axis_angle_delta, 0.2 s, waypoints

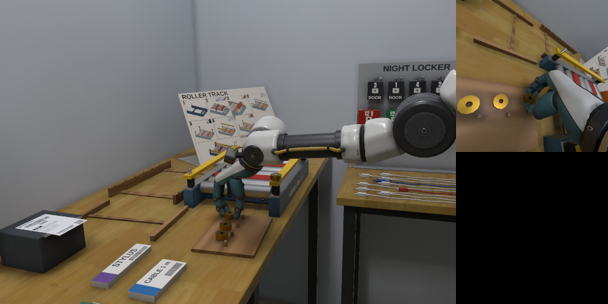R 644 -315 24, 0 0 -100, 93 -36 0, 19, tips 15 29 124, 24 65 125, 6 63 125, -10 40 64, -21 39 57. Base. Camera 310 523 380, 36 -91 -22, -93 -36 -4

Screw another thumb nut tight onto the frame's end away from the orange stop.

position: 0.0 0.0 0.0; gripper: 0.4; thumb: 0.2 1.9 -0.6; index: -0.1 -1.1 -0.4; middle: 0.0 -0.9 -0.4; ring: 0.0 0.0 -0.3; little: 0.0 0.0 -0.1
base: 0.0 0.0 0.0
